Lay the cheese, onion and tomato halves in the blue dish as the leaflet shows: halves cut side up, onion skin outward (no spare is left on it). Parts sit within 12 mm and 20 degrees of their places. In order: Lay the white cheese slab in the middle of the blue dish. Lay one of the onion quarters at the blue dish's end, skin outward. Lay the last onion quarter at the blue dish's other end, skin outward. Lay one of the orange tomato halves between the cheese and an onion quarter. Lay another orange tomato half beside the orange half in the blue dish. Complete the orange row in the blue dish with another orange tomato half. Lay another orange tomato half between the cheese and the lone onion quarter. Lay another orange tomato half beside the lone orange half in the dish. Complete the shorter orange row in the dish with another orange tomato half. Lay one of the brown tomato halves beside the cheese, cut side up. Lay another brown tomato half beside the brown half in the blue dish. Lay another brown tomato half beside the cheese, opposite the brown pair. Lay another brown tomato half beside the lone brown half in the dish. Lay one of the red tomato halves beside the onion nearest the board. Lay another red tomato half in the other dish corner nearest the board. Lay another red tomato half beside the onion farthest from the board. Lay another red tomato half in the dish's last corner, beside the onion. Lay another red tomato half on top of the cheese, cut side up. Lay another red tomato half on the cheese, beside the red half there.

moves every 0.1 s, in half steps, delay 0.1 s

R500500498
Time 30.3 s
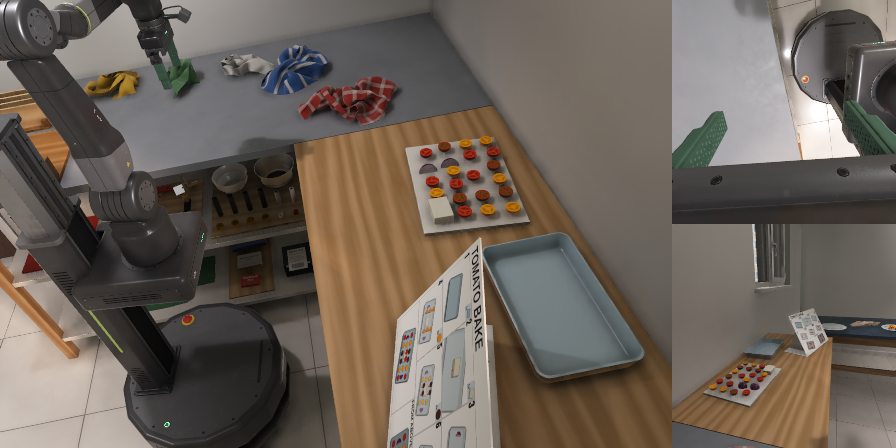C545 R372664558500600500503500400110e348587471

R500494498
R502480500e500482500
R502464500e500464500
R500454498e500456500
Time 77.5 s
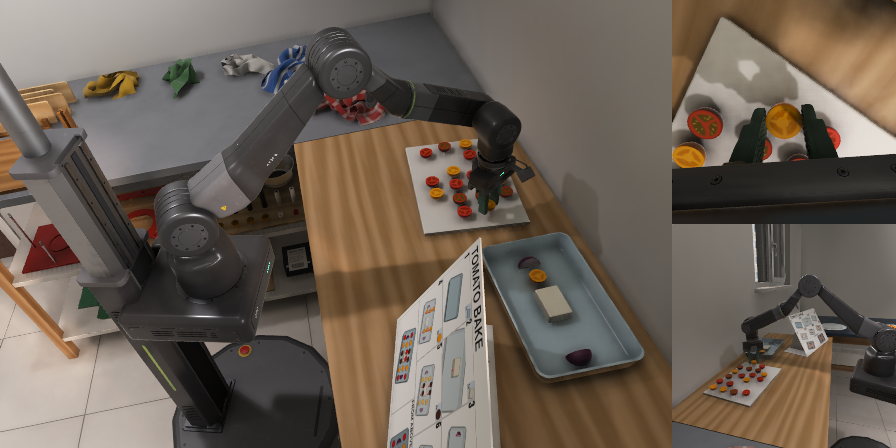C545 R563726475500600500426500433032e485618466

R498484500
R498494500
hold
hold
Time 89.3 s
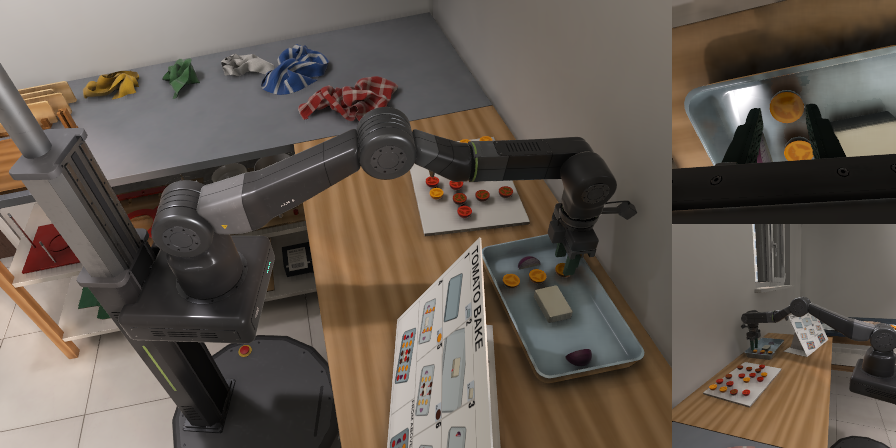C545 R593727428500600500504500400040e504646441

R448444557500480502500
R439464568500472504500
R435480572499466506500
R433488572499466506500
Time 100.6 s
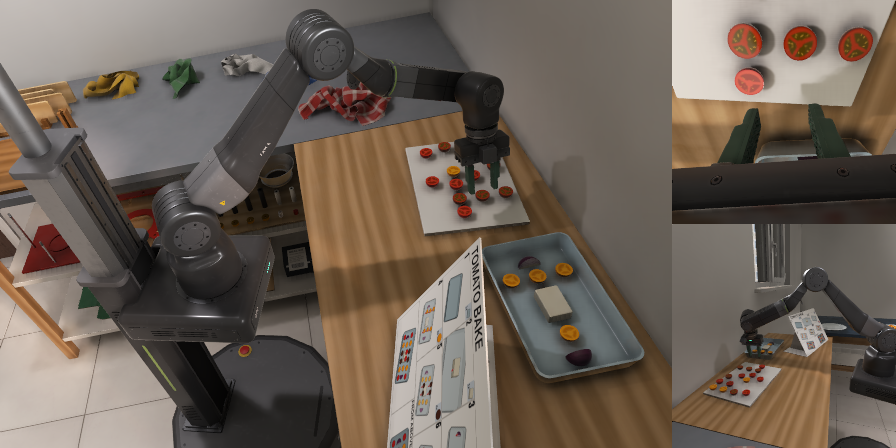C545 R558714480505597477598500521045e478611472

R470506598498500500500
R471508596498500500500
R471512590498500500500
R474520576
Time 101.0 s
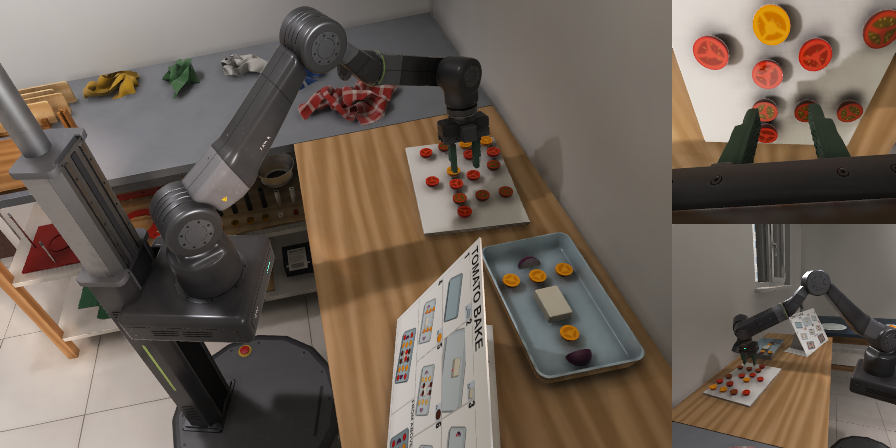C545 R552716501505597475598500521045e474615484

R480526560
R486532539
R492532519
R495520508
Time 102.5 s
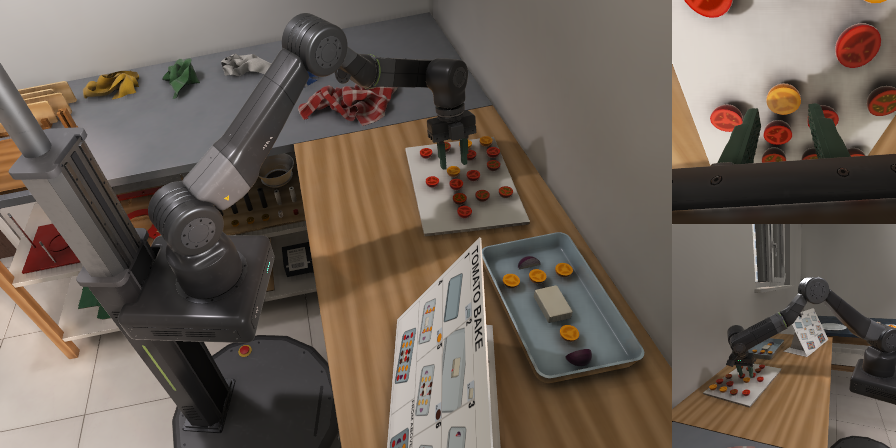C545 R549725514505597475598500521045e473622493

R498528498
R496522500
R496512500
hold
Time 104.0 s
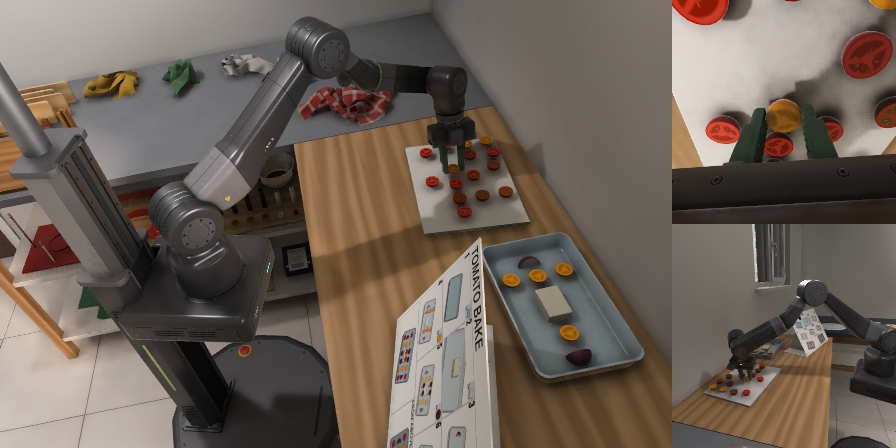C545 R549728514505597475598500521032e474623494

R498464498
hold
hold
hold
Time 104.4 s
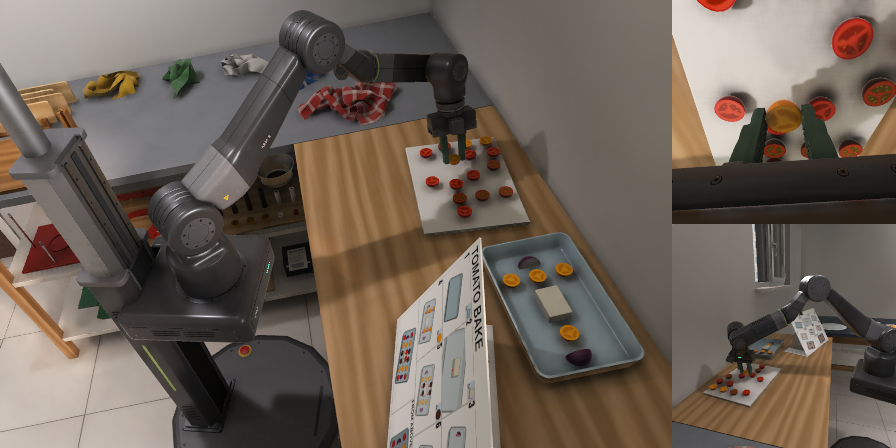C545 R549720514505597475598500521032e473620493

hold
R503488472500502500500
R508480442500504500500
R512478419500512500500
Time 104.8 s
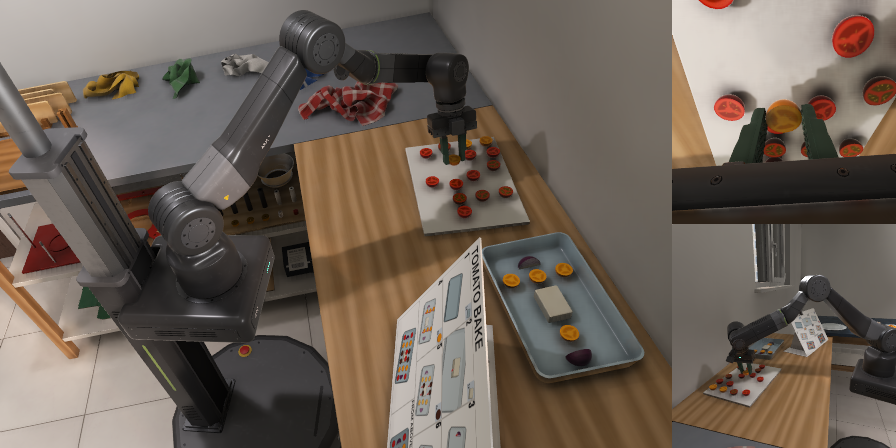C545 R549720512505597474598500520032e473619491

R513480405500518500500
R514482399500524500500
R514484397500526500500
R514488395500528500500
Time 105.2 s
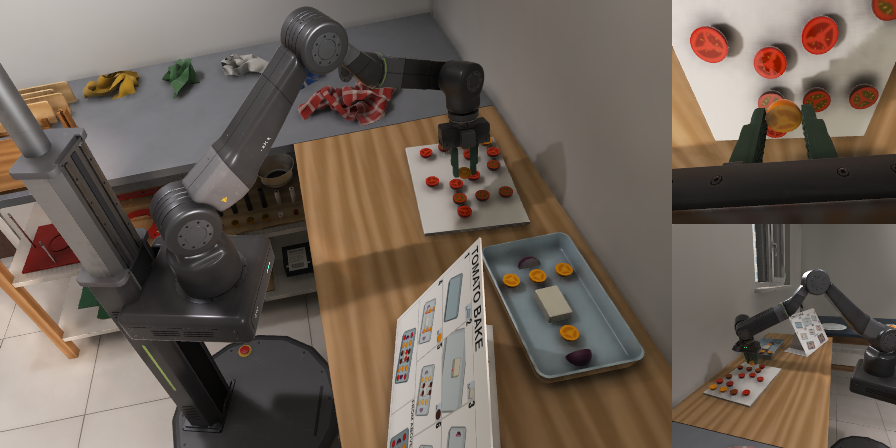C545 R552716492502597474600500507032e475614481

R516490395500528498500
R516492395500528500500
R514492395498528500500
R515494393498528500500
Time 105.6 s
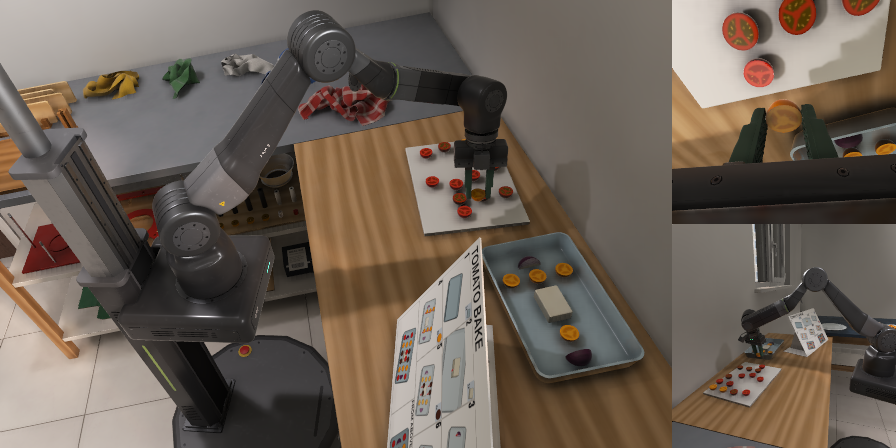C545 R556714472497597475599500489032e479612469

R514494395500528500500
R516496395500526500500
R516498395500526500500
R514500395500528500500
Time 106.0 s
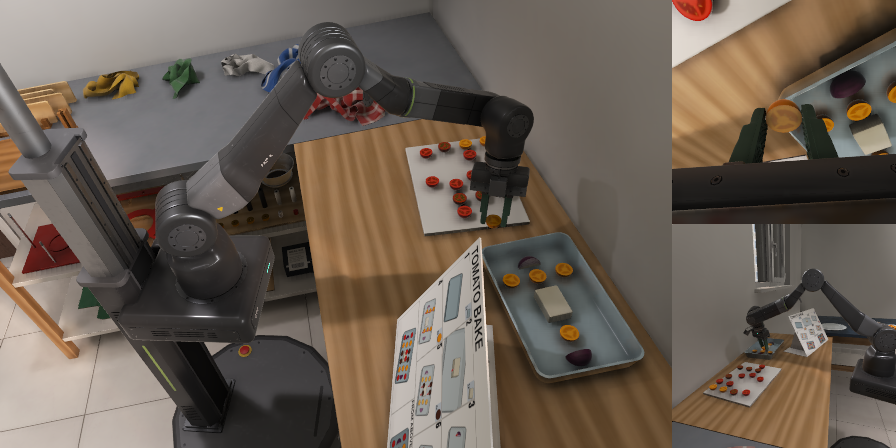C545 R560713446491597476594500466032e484613457

R516500397500528500500
R516502397498528500500
R516502395498528498500
R514504395500526498500
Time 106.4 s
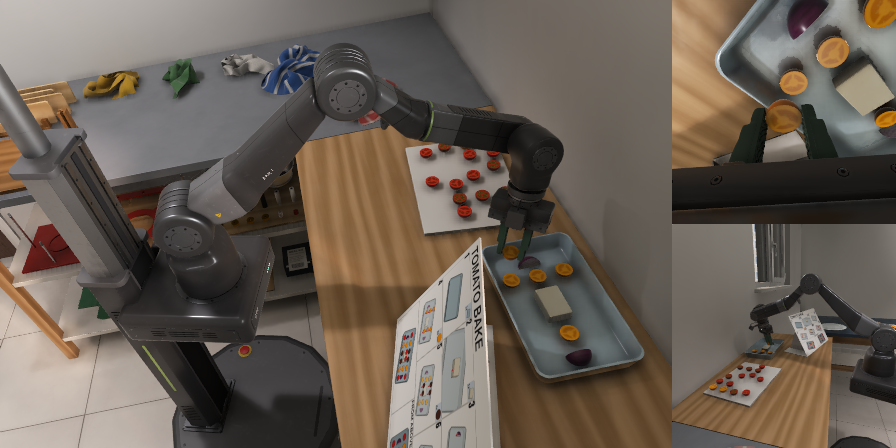C545 R564714423486597478584500446032e489617445

R514506397500526500500
R516514399498526500500
R516522403498522500500
R512534419500514500500
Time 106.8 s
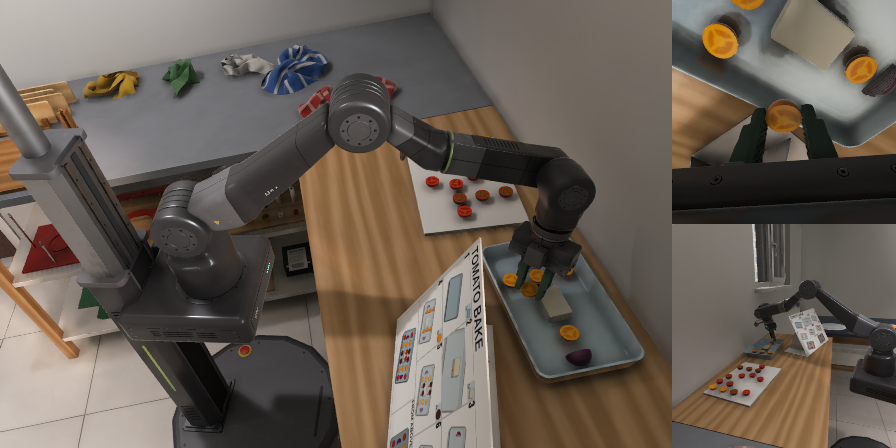C545 R568716401482597482572500430032e495625432

R510544437500506500500
R506550462
R502550484
R498542496
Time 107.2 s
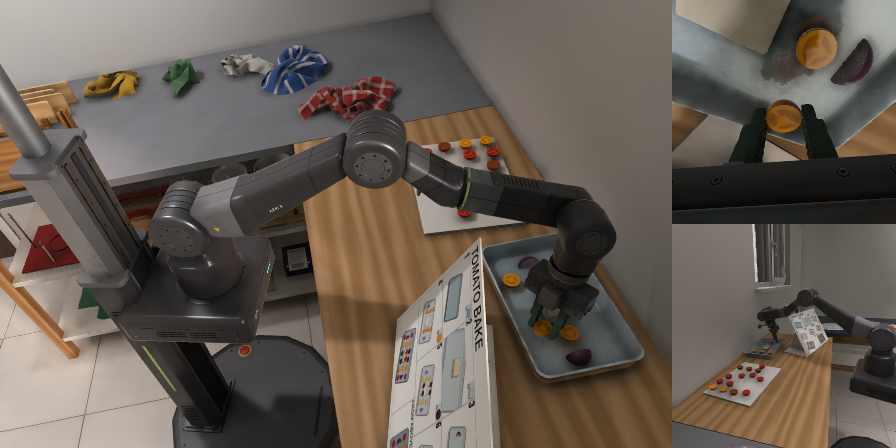C545 R570725386480597483567501426032e499637424

R498530500500500498508
R498514500
hold
R498500502
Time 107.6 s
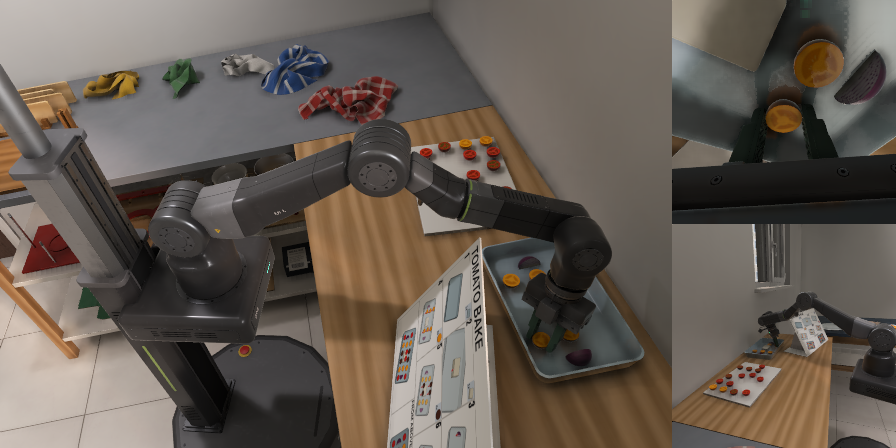C545 R570732386481597483567500426037e501640423

hold
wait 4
R498498502
hold
R498498502
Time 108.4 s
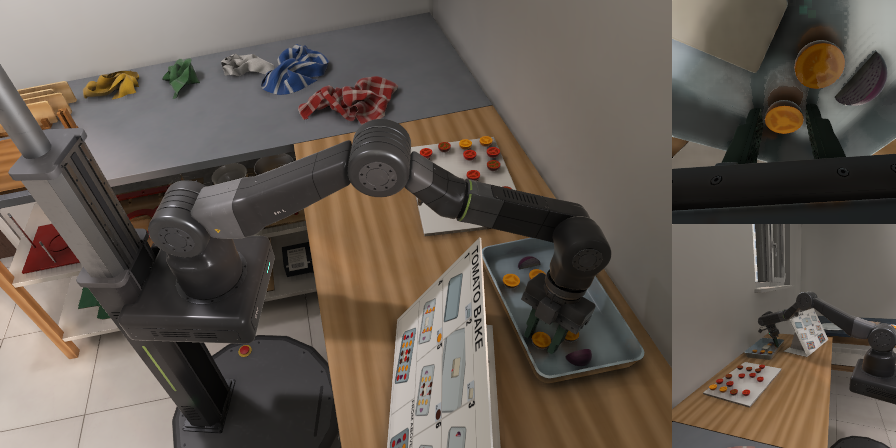C545 R570732386481597483567500426040e501640423

R498498502
hold
R498494502
R498470502
R497444506500500500504
R497432530500500498500
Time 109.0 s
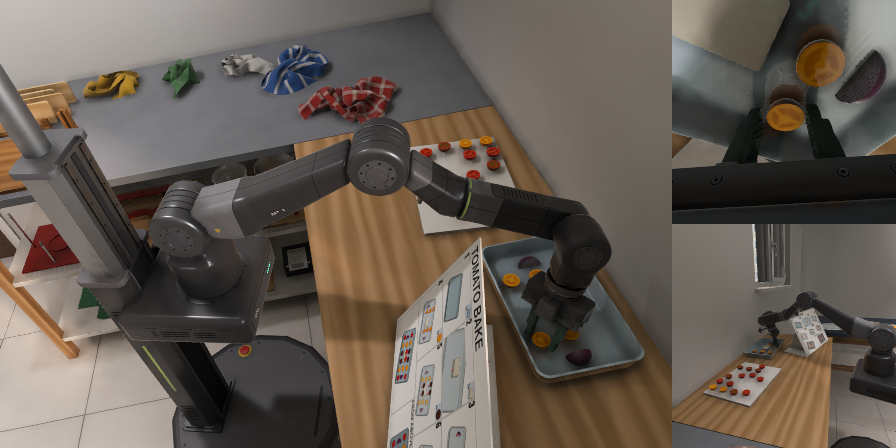C545 R570730386481597483567500426040e500639424

R494434558502500498500
R492450584504498496500
R490470600505496494500
R492484606507496493500
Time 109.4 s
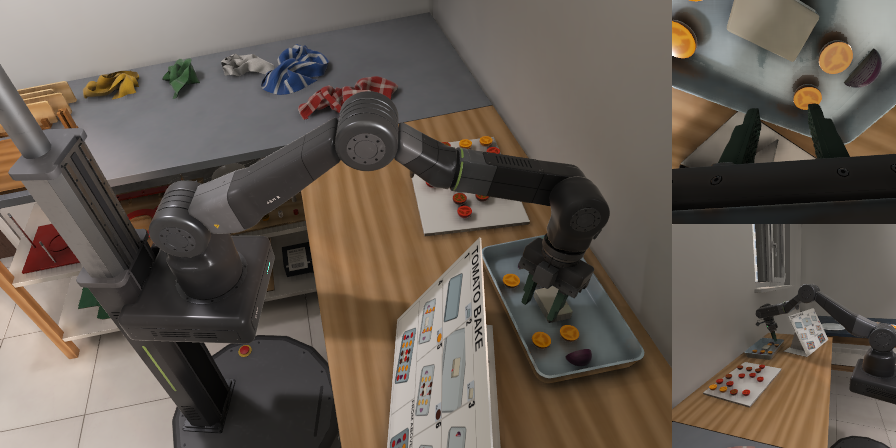C545 R570717397483597485568500426044e496628430

R494490606509496493500
R492492604509496493500
R492494606509498491500
R492494606509496491500
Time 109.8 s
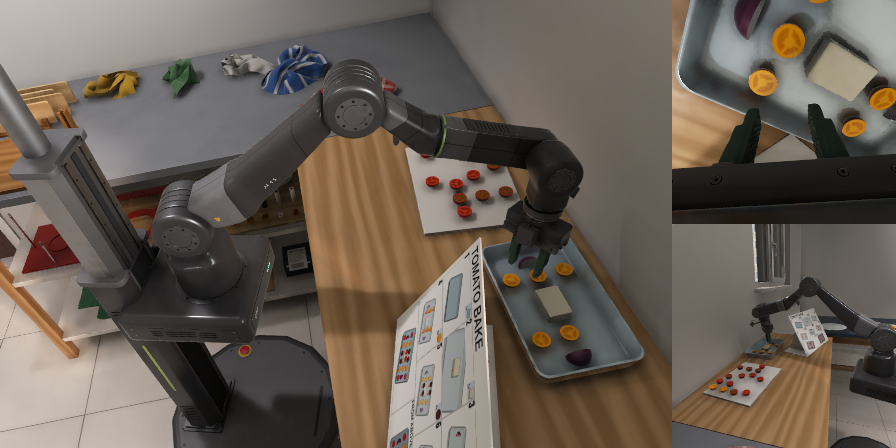C545 R568715421489599489570500428044e491619441

R491494608509496493500
R492496606509496493500
R492496606509496491500
R492496606509496491500
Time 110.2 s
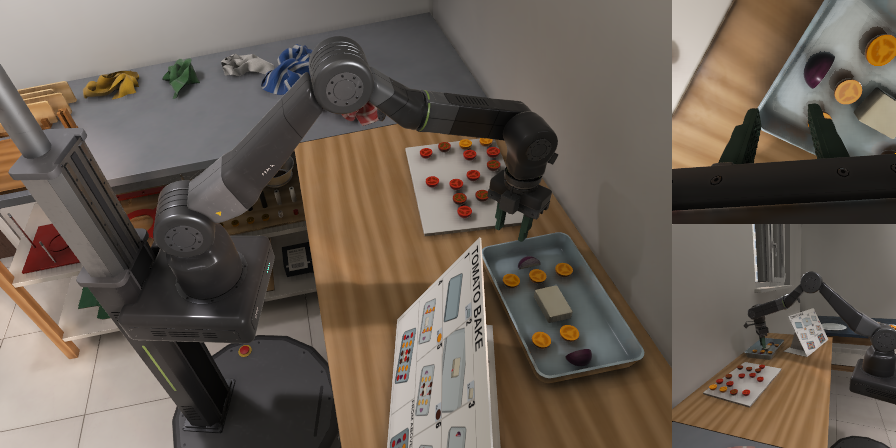C545 R567714444495600495572500430044e486614451

R492496606511496491500
R492498606511496493500
R492498606509496493500
R494500606509496491500
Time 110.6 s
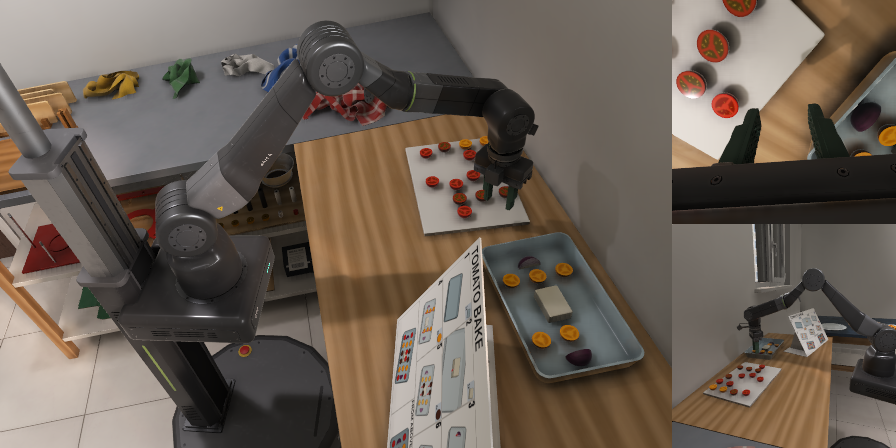C545 R566713468501600502574500432044e482612461

R492500606509496491500
R492500604511496493500
R492502604511496493500
R492502604509496493500
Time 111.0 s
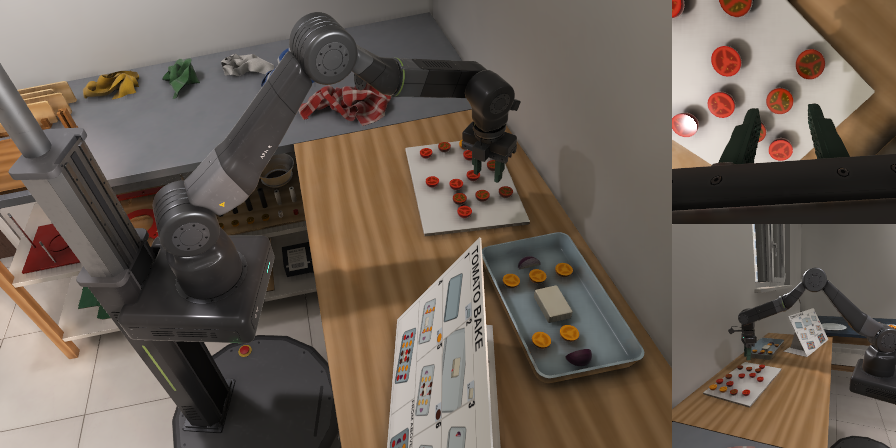C545 R564714492507599508576500435044e479612471

R492502606509496491500
R492502606511496491500
R490504604511496493500
R490506600509496495500
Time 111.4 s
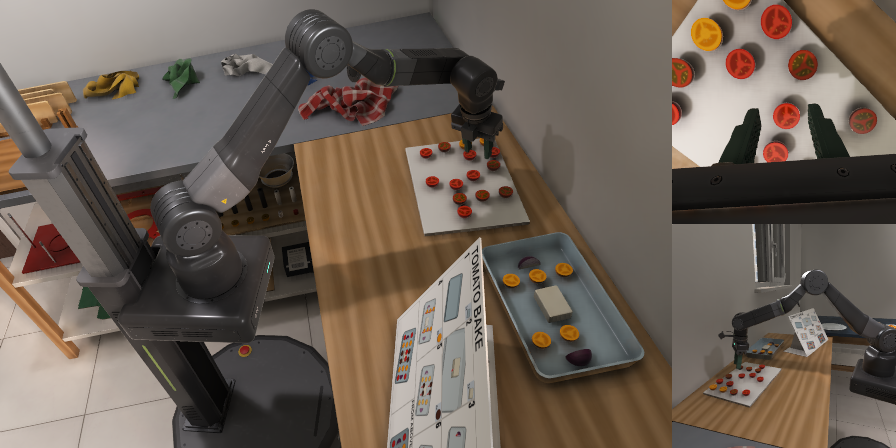C545 R563715512512598514577499437044e477615480

R493510594507498495500
R492518580
R494524564502500498500
R494532540
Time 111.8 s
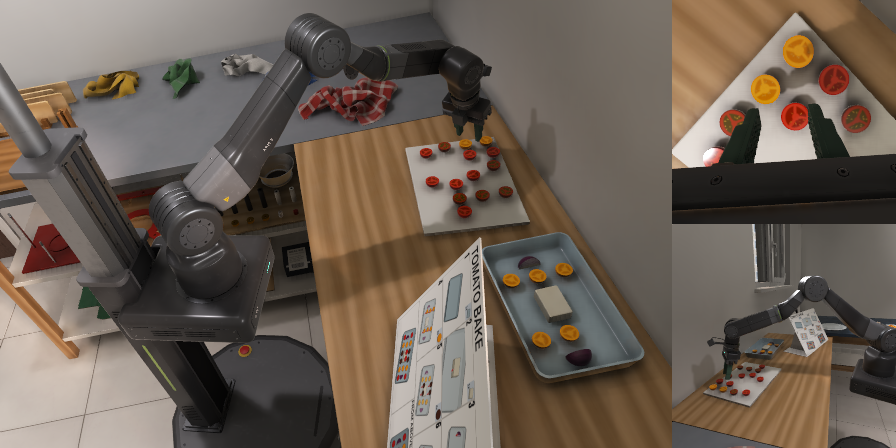C545 R562718536516597520579500438044e475621490

R496532520
R497518508
hold
hold
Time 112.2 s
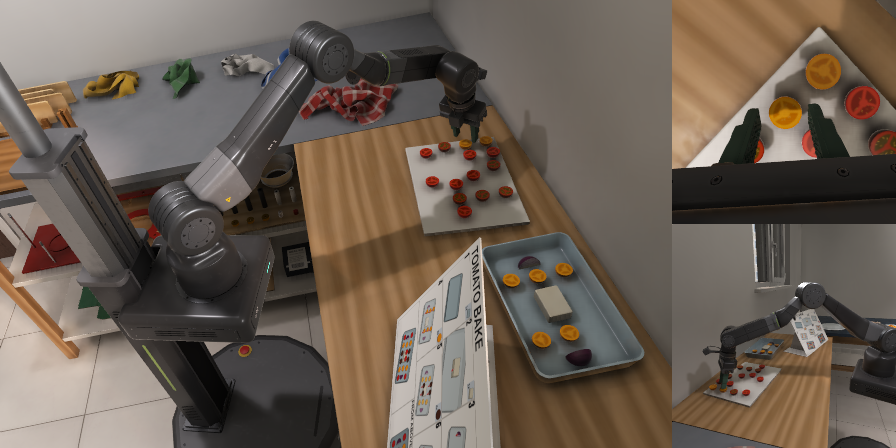C545 R561724542516597520579500438044e476626494

R498498498
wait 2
R498496496
hold
R498498496
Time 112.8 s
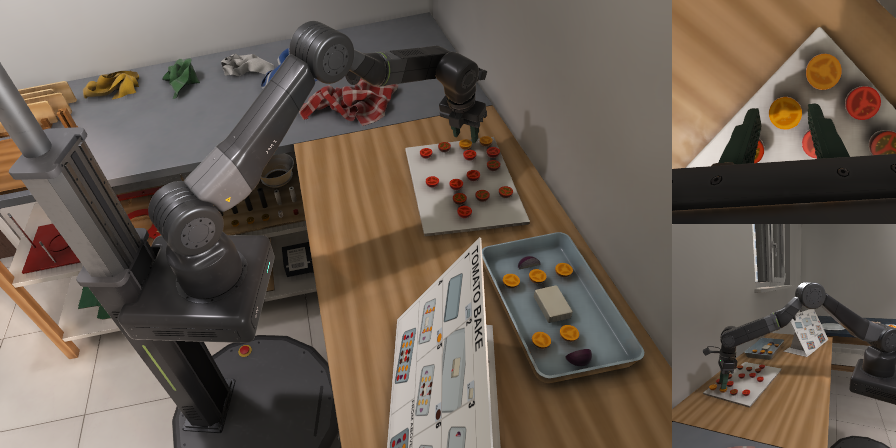C545 R561724542516597520579500438044e476626494

hold
hold
hold
R498512498
R498524498
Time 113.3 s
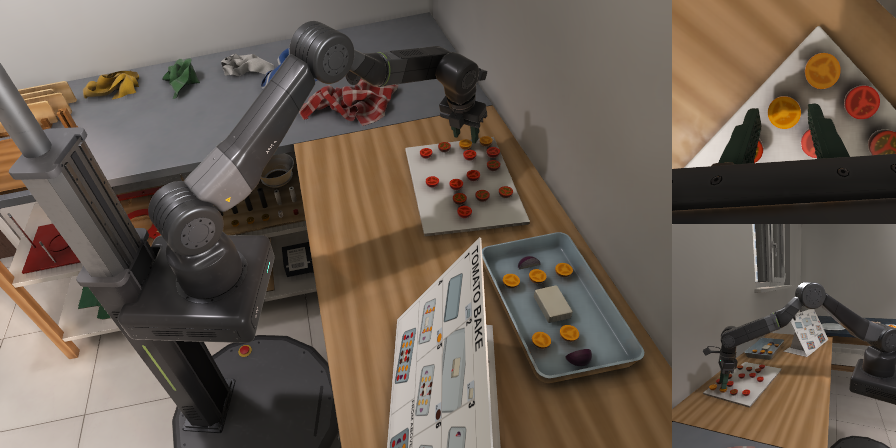C545 R561725542516597520579500438044e476626494

R498528498
R498520498
R496510498
hold
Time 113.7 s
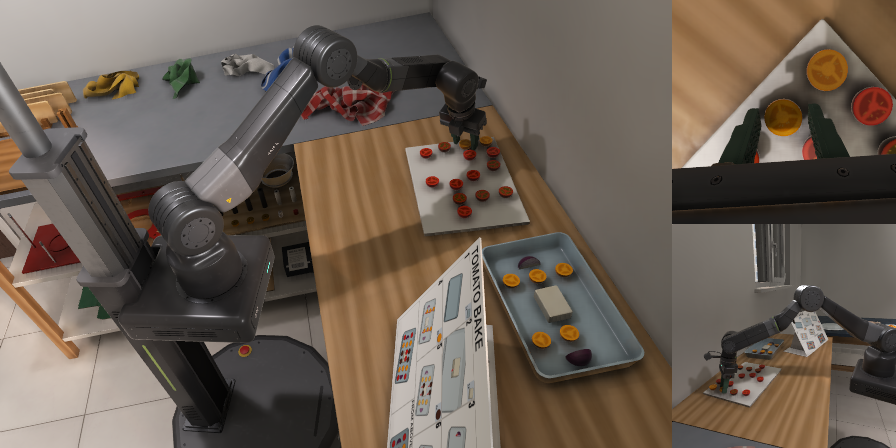C545 R561730542516597520579500438044e478629495

R498498500
R498498500500500500486
hold
hold
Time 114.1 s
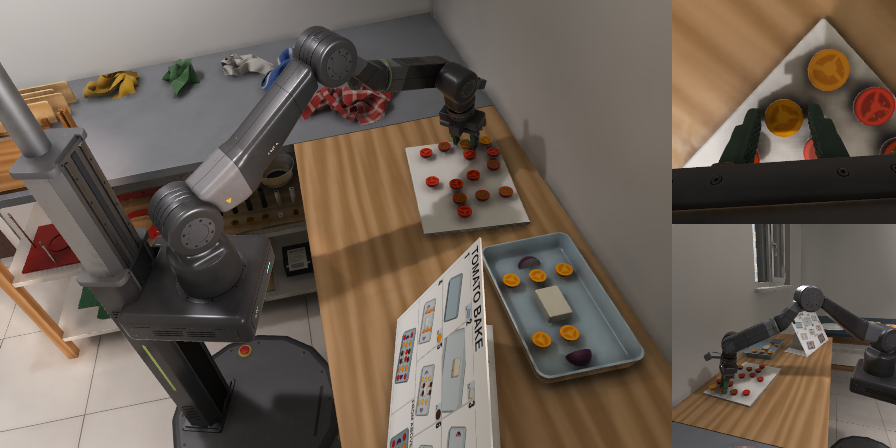C545 R561731542516597520579500438044e478629495

hold
hold
hold
R498494498
R498476498
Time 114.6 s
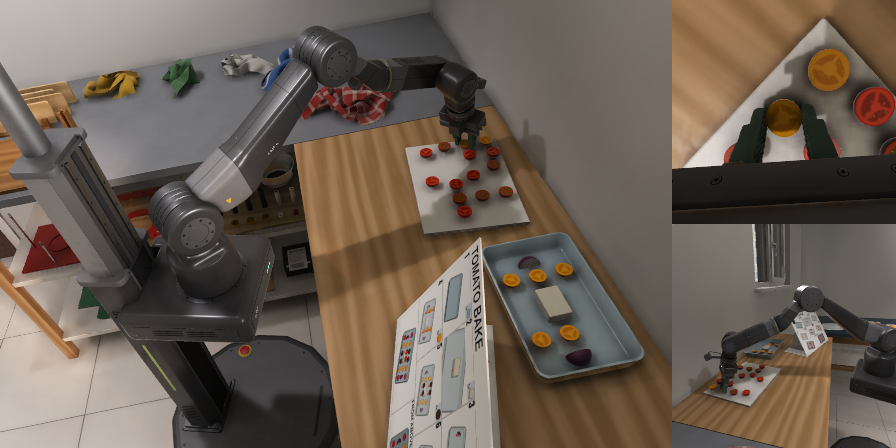C545 R561731542516597520579500438032e478629495

R498458498
R498452498
R498456498
R498474498
